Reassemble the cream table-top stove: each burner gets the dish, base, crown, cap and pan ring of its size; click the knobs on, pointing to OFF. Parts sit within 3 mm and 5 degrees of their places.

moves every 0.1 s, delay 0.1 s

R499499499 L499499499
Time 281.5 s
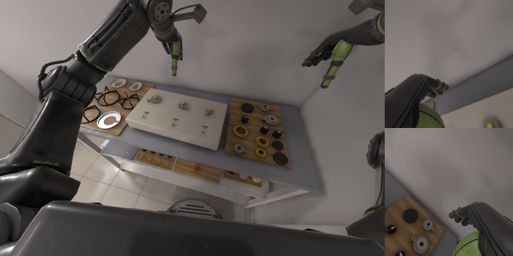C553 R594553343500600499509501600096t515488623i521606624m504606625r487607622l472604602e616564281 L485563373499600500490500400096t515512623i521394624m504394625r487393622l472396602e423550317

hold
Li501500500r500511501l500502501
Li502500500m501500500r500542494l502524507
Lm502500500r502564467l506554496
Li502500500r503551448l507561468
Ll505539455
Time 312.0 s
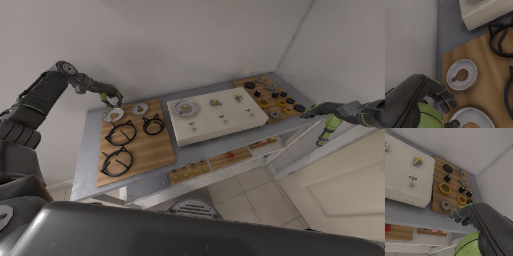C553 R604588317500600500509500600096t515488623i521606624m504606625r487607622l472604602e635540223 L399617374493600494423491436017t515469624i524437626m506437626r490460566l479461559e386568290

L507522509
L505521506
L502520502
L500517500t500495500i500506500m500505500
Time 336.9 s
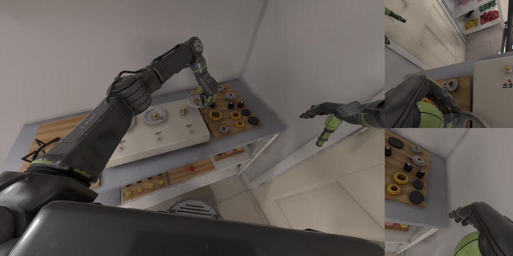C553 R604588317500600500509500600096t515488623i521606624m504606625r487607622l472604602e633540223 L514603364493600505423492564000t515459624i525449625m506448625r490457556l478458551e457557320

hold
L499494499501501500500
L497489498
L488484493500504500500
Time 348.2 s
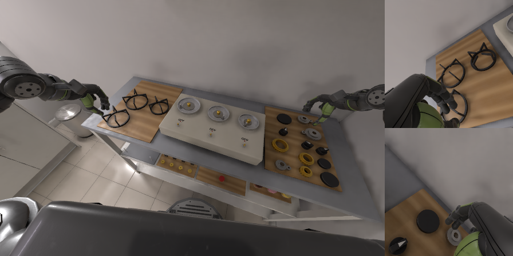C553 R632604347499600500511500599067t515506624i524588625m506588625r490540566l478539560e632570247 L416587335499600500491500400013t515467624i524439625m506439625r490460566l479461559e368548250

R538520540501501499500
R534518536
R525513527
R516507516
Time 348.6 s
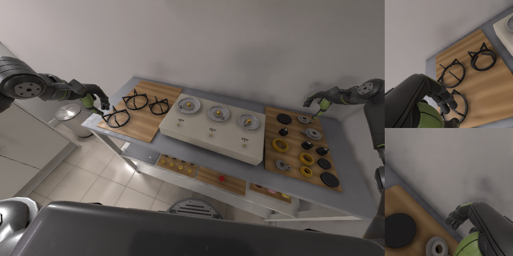C553 R646614363499600499511501599067t515506624i524588625m506588625r490540566l478539560e623576267 L416587335499600500491500400013t515467624i524439625m506439625r490460566l479461559e368548250

R508501507
R503498501
hold
hold
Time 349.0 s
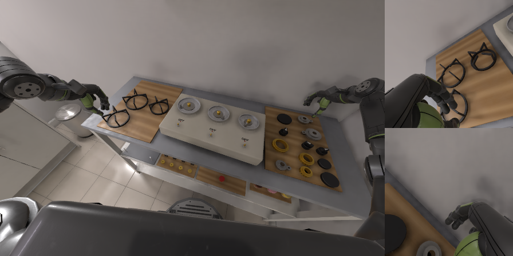C553 R649615366500600500511500599067t515506624i524588625m506588625r490540566l478539560e619574273 L416587335499600500491500400013t515467624i524439625m506439625r490460566l479461559e368548250

hold
hold
R499505494
R499511488
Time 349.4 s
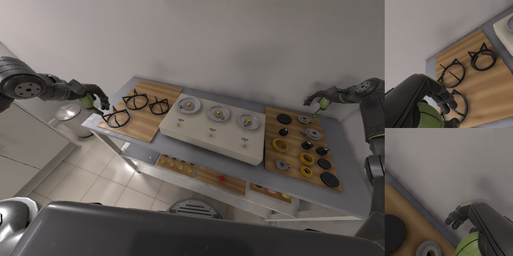C553 R649615366500600500512500599067t515506624i524588625m506588625r490540566l478539560e619574273 L416587335499600500491500400013t515467624i524439625m506439625r490460566l479461559e368548250

R499514488
R499514491
R499519495
R499523498
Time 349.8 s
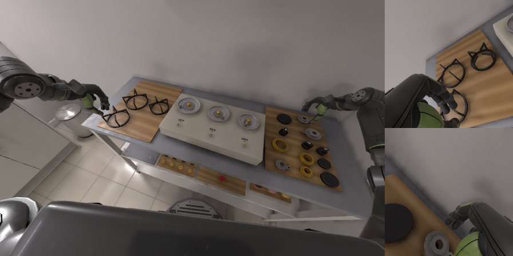C553 R649622362500600500512500599067t515506624i524588625m506588625r490540566l478539560e621578268 L416587335499600500491500400013t515467624i524439625m506439625r490460566l479461559e368548250

R499516499
R500504499
hold
hold
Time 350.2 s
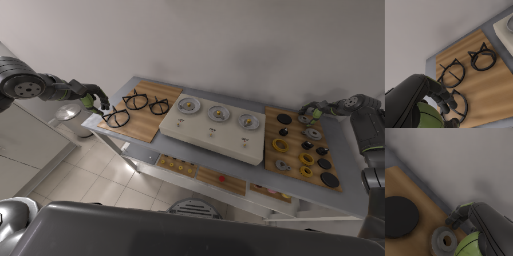C553 R649627362500600500512500599067t515506624i524588625m506588625r490540566l478539560e620580268 L416587335499600500491500400013t515467624i524439625m506439625r490460566l479461559e368548250

hold
hold
R500500499
R500502499
R500504499
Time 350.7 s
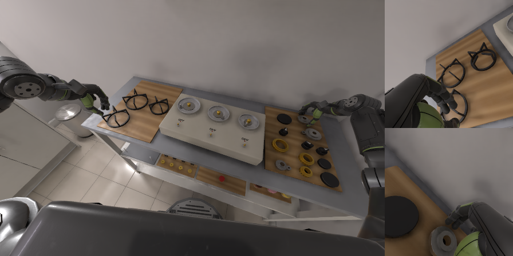C553 R649628362500600500512500599067t515506624i524588625m506588625r490540566l478539560e620580268 L416587335499600500491500400013t515467624i524439625m506439625r490460566l479461559e368548250

R499505500
R499505499
R500505499
R500505499
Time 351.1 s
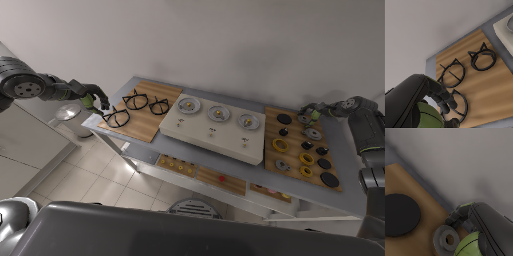C553 R649630362500600500512500599067t515506624i524588625m506588625r490540566l478539560e620581268 L416587335499600500491500400013t515467624i524439625m506439625r490460566l479461559e368548250

R500499499
hold
R500499499
hold
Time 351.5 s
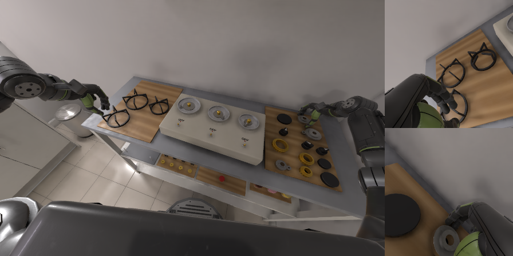C553 R649630362500600500512500599067t515506624i524588625m506587625r490540566l478539560e619581269 L416587335499600500491500400013t515467624i524439625m506439625r490460566l479461559e368548250

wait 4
Rm501500500
hold
hold
R501499500
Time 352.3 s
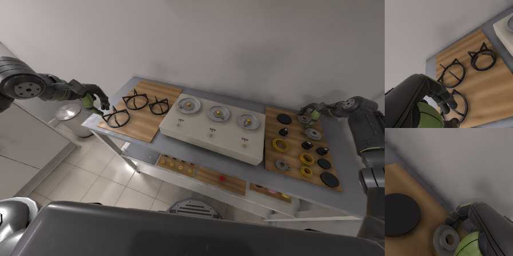C553 R649630362500600500512500599067t515506624i524588625m507588625r490540566l478539560e620581268 L416587335499600500491500400013t515467624i524439625m506439625r490460566l479461559e368548250

R501499501
R501500500m499500500
Rt500506500i500494500m499494500
R500501499t500512500i500488500m499488500
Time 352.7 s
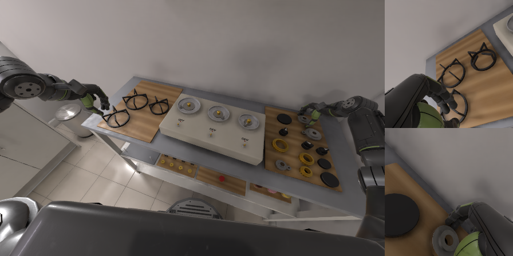C553 R650630363500600500512500599067t515506624i524588625m507587625r490540566l478539560e619581269 L416587335499600500491500400013t515467624i524439625m506439625r490460566l479461559e368548250

Rt500512500i500488500m500488500
Rt500504500i500499500m500499500l500500499
Rt501514499i499496500m500497499r500500497l501500497
Rt501523497i499492499m500493498
Rt502524496i499490499m500491498r500500497
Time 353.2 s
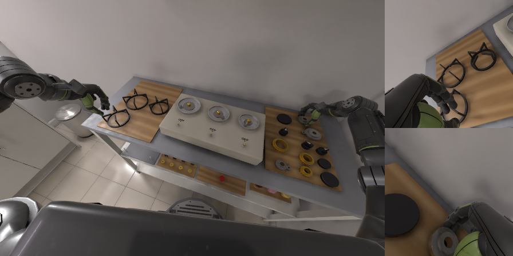C553 R650630363500600500512500599052t515512624i524579626m506579625r490540565l478539559e619581270 L416587335500600500491500400013t515467624i524439625m506439625r490460566l479461559e368548250

Rt502525495i499487498m500488497r500500497l501500497
hold
R500500500r500500497
R500494500r500501497l500500498
R499484499
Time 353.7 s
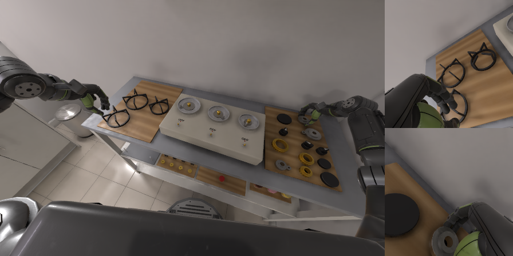C553 R650630363500600500512500599049t515514624i524578625m506578625r490540561l479539555e619581270 L416587335500600500491500400013t515467624i524439625m506439625r490460566l479461559e368548250

R493467499501502500500r500501497l500501498
R484456498501504500500
R467459497500506500500
R451468498500508500500r500501499l500501499
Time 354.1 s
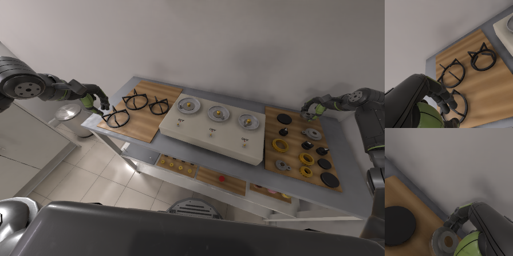C553 R646618362500600501514499599049t515515624i524578625m506578625r490541558l479540553e622578266 L415587335499600500491500400013t515467624i524439625m506439625r490460566l479461559e368548250

R443475499500509500500
R442478498499509500500
R441480498499509501500r499501499l500501499
R440481498500509501500
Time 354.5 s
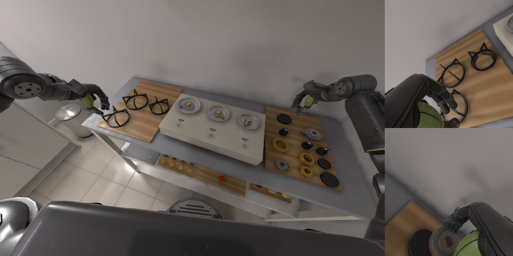C553 R624607362501600500527499596049t515515624i524578625m506578625r490542557l478541552e623579265 L416587335499600500491500400013t515467624i524439625m506439625r490460566l479461559e368548250

R439483498500509501500
R439484498500509500500e482503527
R439486498499509500500
R439487499499509501500
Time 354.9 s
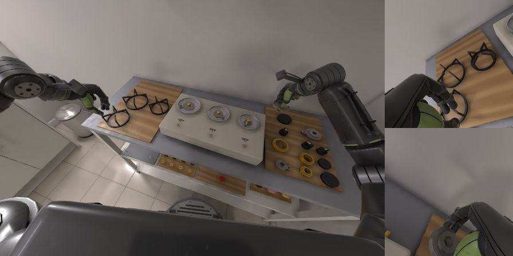C553 R598600361500600501540499592049t515515624i524578625m506578625r489542556l478542551e617581273 L416587335499600500491500400013t515467624i524439625m506439625r490460566l479461559e368548250

R439489499500509501500
R439492498500509500500
R439494497500509500500
R439496498499509501500e457499531
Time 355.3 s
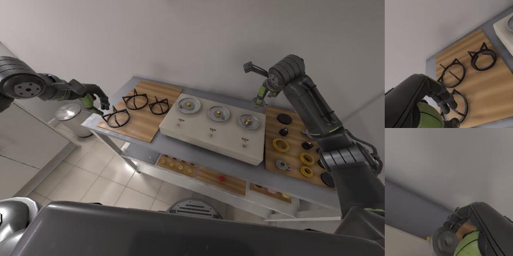C553 R572596361500600501552499585049t515515624i524578625m506578625r489542556l478542551e603583287 L416587335499600500491500400013t515467624i524439625m506439625r490460566l479461559e368548250

R438500498499509501500e464483530
R440504498499509500500e473467529
R445507497500508500500e473465526
R451510497500508500500e470475520
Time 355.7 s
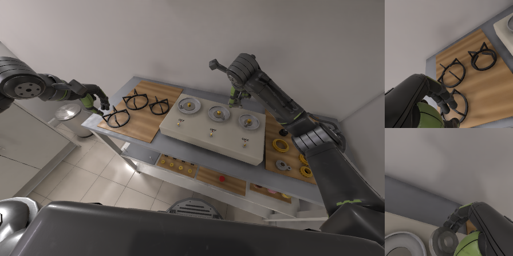C553 R545596360501600500563500577049t515515624i524578625m506578625r489542556l478542551e588576300 L416587335500600500491500400013t515467624i524439625m506439625r490460566l479461559e369548250

R464509498500506501500e473487513
R478507499500503501500e482495507
R491503499500501501500
hold
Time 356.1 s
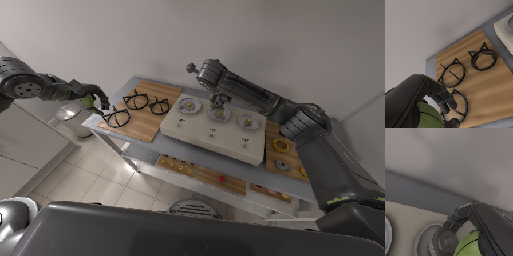C553 R529600360501600500570499571049t515515624i524578625m506578625r489542556l478542551e577569306 L416587335500600500491500400013t515467624i524439625m506439625r490460566l479461559e369548250

hold
hold
hold
hold
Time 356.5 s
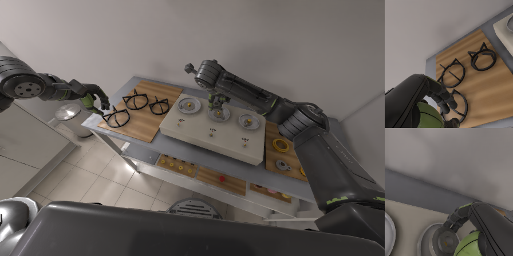C553 R528600360500600500570500571049t515515624i524578625m506578625r489542556l478542551e577569306 L416587335500600500491500400013t515467624i524439625m506439625r490460566l479461559e369548250

R502498498
hold
hold
hold
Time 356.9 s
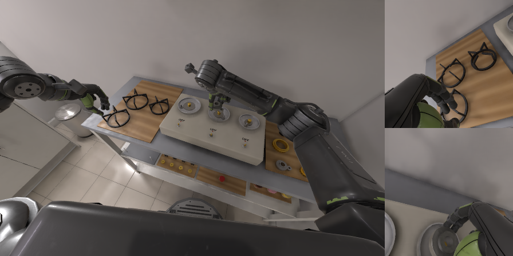C553 R528600359500600500570500571049t515515624i524578625m506578625r489542556l478542551e577569306 L416587335500600500491500400013t515467624i524439625m506439625r490460566l479461559e369548250

R507506497e508498498
R512512495e513496497
R510514496e511498497
R504512498e504499499
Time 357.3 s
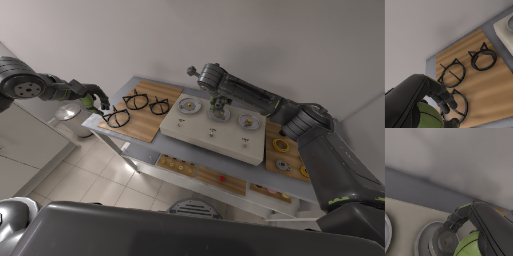C553 R531603359500600500570499571049t515515624i524578625m506578625r489542556l478542551e580569305 L416587335500600500491500400013t515467624i524439625m506439625r490460566l479461559e369548250

R501511499e501499500
R500509499e499498501
R501508498
R501510498
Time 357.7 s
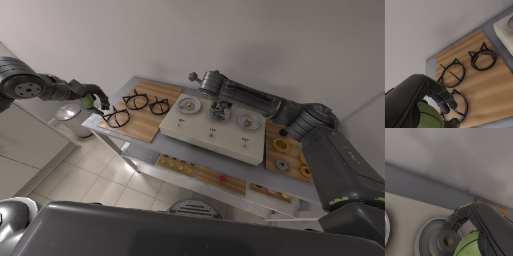C553 R531608359501600501570499571049t515514624i524578625m506578624r489542556l478542551e582568305 L416587335500600500491500400013t515467624i524439625m506439625r490460566l479461559e369548250

hold
hold
hold
Rt501522496i498484498m500496500
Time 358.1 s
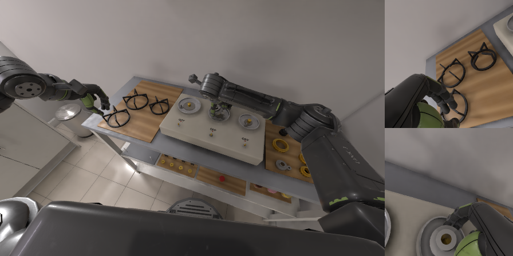C553 R532610359500600501570499571045t515516624i525579625m506573624r489542556l478542551e582569305 L416587335500600500491500400013t515467624i524439625m506439625r490460566l479461559e369548250

Rt501521496m500498500
R501494498t502520497i498485498e501490502
R501486498t502518497i498486498e501481504
R501476499t503517497e501472505
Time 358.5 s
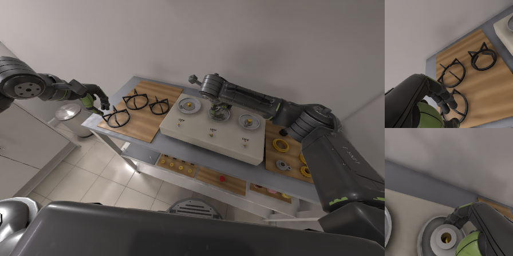C553 R531610358500600500570500571045t514517624i525580626m506574625r489542556l478542551e582568305 L416587335500600500491500400013t515467624i524439625m506439625r490460566l479461559e369548250

R500473499e500466505
R495480501t504516498m500498500e493470506
R490491502499500500500e489481505
Re490490504
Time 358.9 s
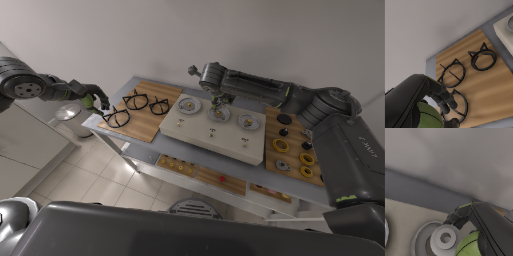C553 R530601359500600501570499571045t514517624i525580626m506573624r489542556l478542551e582555307 L416587335500600500491500400013t515467624i524439625m506439625r490460566l479461559e369548250

R498498500
hold
Rt502515498i497487498m500499500
hold
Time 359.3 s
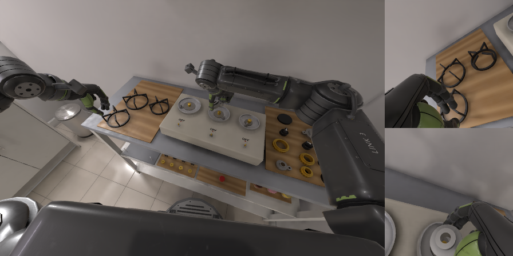C553 R528600359500600500570500571045t515516624i525580626m506573625r489542556l478542551e580553307 L416587335500600500491500400013t515467624i524439625m506439625r490460566l479461559e369548250

Rt503514498
R505505498504500505500
R514514495510500514500t503515498i499486498
R517517493510500516500
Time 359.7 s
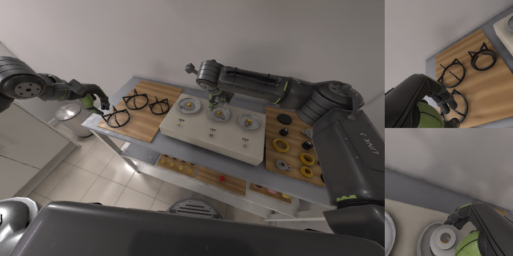C553 R529601359498600502570500571046t515516625i524580626m506573625r489542556l478542551e582554307 L416587335500600500491500400013t515467624i524439625m506439625r490460566l479461559e369548250

R511515495505500509500t501516497
R502512498
R498511499
R499509499
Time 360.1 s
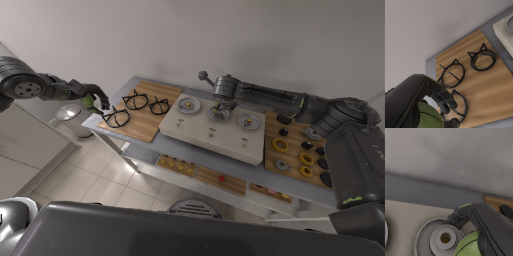C553 R532608358483598511570504571045t515516624i525580626m506574625r489542556l478542551e592560302 L416587335499600500491500400013t515467624i524439625m506439625r490460566l479461559e368548250

R501507499
R502505498
Rt503515498i497484498
Rt503516498
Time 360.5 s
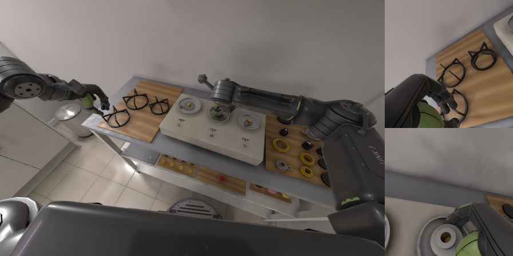C553 R532611359484598511570503571044t514517624i525581626m506573625r489542556l478542551e592562302 L416587335500600500491500400013t515467624i524439625m506439625r490460566l479461559e369548250

Rt503516497
hold
R501502498
R501497498
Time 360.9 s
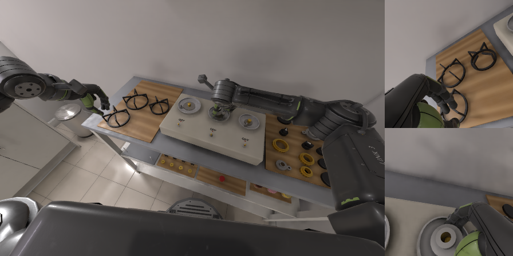C553 R532611359484598512570503571044t515517624i524581626m506573624r489542556l478542551e592562302 L416587335500600500491500400013t515467624i524439625m506439625r490460566l479461559e369548250

R501489498t503518497i498483497m500499500
R501480498e502487501
R501476498m501498499
R500477499499500498500i498485498
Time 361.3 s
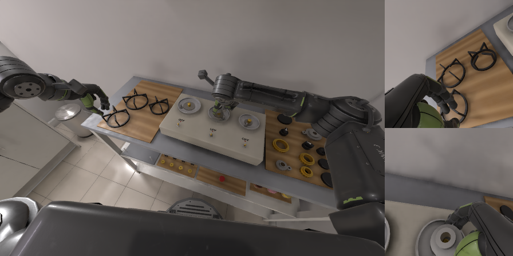C553 R532605358484598511570504571045t515517624i524580625m506573625r489542556l478542551e592559302 L416587335500600500491500400013t515467624i524439625m506439625r490460566l479461559e369548250

R497484500498500496500t502517497i498486498m501499500
R494492502496500494500
R493497502495500493500i498484497
R493498502495500492500
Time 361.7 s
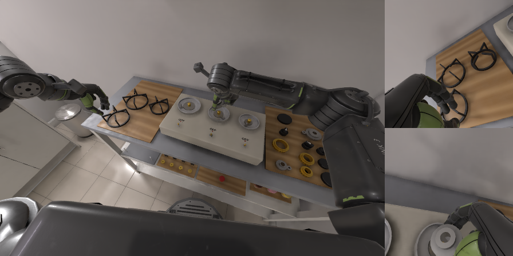C553 R531600359490599506570502571045t515517624i524581625m506573625r489542556l478542551e588555304 L416587335500600500491500400013t515467624i524439625m506439625r490460566l479461559e369548250

R494499500496500493500
R496499500497500495500t503516497i499486498
R499499500498500497500
hold
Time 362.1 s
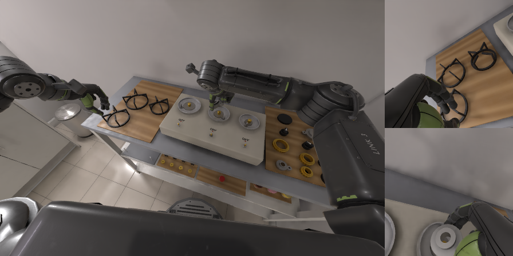C553 R529600359499600501570500571045t515517624i524581625m506573625r489542556l478542551e581553307 L416587335500600500491500400013t515467624i524439625m506439625r490460566l479461559e369548250

Ri498485498
R501498499t502515498m500500499
hold
R504502498502500503500
R510508496506499509500t503517497i498484498m500499500
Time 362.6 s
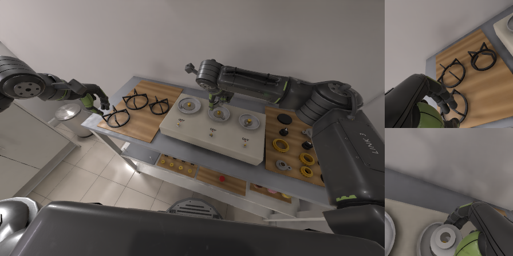C553 R528600359500600500570500571045t515517624i524580625m506573624r489542556l478542551e580553307 L416587335500600500491500400013t515467624i524439625m506439625r490460566l479461559e369548250

R514512495508498512500t503518497
R512512495507499511500
R507512496504499507500
R502512498502500503500e507504496
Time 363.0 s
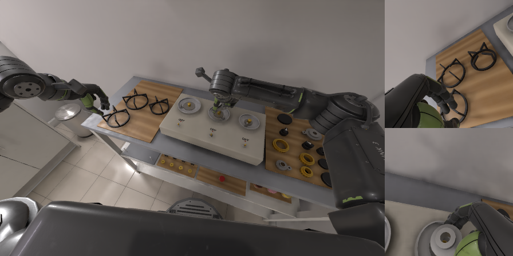C553 R532605359486599509569503572045t515517624i524581625m506573625r489542556l478542551e591558303 L416587335500600500491500400013t515467624i524439625m506439625r490460566l479461559e369548250

R500512499e501503499
R500510499
R501510499
R502508499
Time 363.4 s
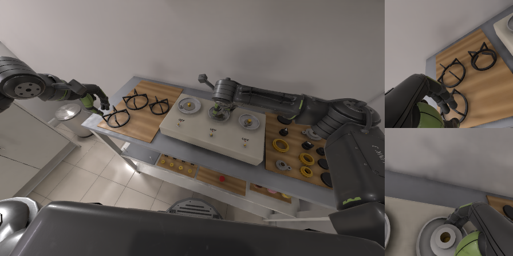C553 R532611358483598511569503573045t515517624i524581625m506573625r489542556l478542551e593561302 L416587335500600500491500400013t515467624i524439625m506439625r490460566l479461559e369548250

R502508498
R501508498
hold
hold
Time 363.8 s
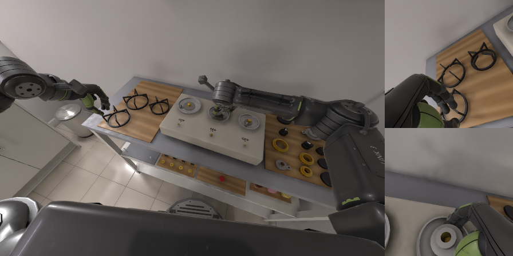C553 R533611359484598512569502573044t516517624i524580625m506572623r489542556l478542551e593561302 L416587336500600500491500400013t515467624i524439625m506439625r490460566l479461559e369548251

R501502498
R501496498
R501487498
R501477498
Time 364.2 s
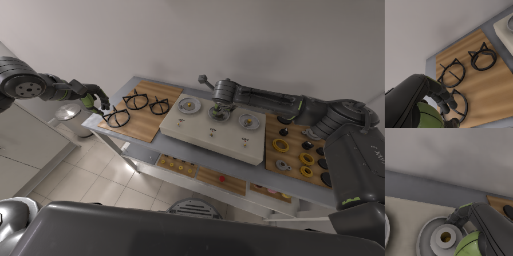C553 R533610359484598511569503573045t516517624i524580625m506573624r489542556l478542551e593561302 L416587335500600500491500400013t515467624i524439625m506439625r490460566l479461559e369548250

R501473498500500499500
R499476499499500498500t501517497i498485498m500500501
R496486500497500496500
R493495502495501493500
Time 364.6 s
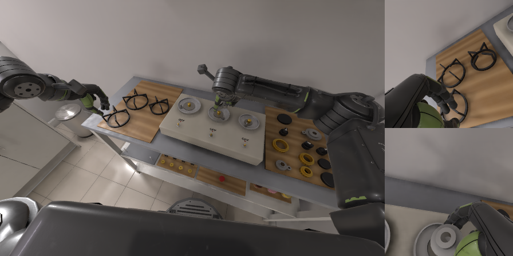C553 R532600359485598510569503573045t515517624i524581625m506573625r489542556l478542551e592557303 L416587335500600500491500400013t515467624i524439625m506439625r490460566l479461559e369548250

R492499502494501492500t503515497i499487498m500499499
R492498502495501492500i499488498e476491510
R495498501496501493500t503514498
R497499500497501495500i498484498
